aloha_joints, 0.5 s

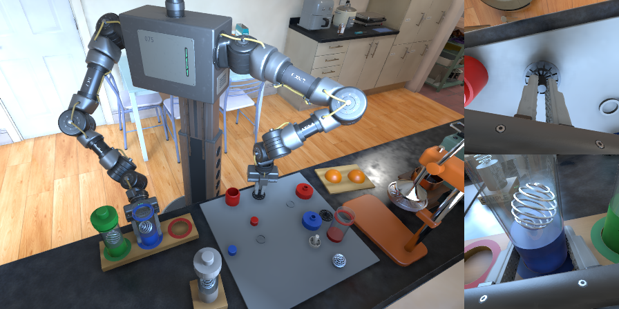R joints 48 7 -108 75 27 -26 -119, 552 124 41, 66 67 -34, 71 -70 0, 56. L joints 72 75 -124 133 -50 -36 -24, 224 415 46, 0 0 -100, -35 94 0, 12. Torso joints 934. Base. Camera 945 514 835, -73 -22 -65, -34 94 5
[1.251, 1.313, -2.162, 2.328, -0.878, -0.632, -0.412, 0.10, 0.841, 0.130, -1.890, 1.312, 0.474, -0.451, -2.076, 0.51, 0.934, 0.000, 0.000, 0.000]

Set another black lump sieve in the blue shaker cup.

[1.526, 1.106, -2.098, 2.482, -1.212, -0.448, 0.244, 0.07, 0.843, 0.132, -1.890, 1.317, 0.472, -0.454, -2.076, 0.42, 0.933, 0.000, 0.000, 0.000]
